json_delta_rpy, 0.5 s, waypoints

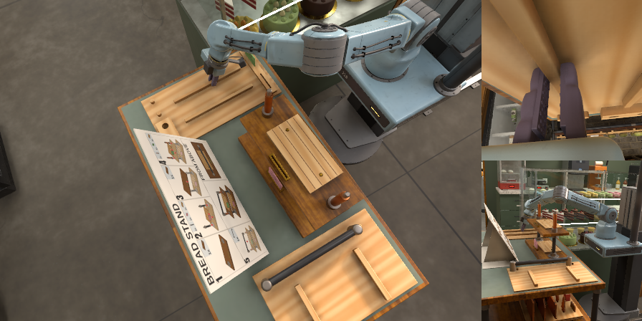R 640 -244 24, 34 1 -94, -2 100 0, 12. Base. Camera 798 332 853, -11 -30 -95, -87 48 -5

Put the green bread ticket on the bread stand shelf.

{"arm": {"position": {"x": 0.2, "y": 0.8, "z": 0.5}, "rotation": {"roll": 0.0, "pitch": -0.1, "yaw": 0.0}, "grip": 0.36}}
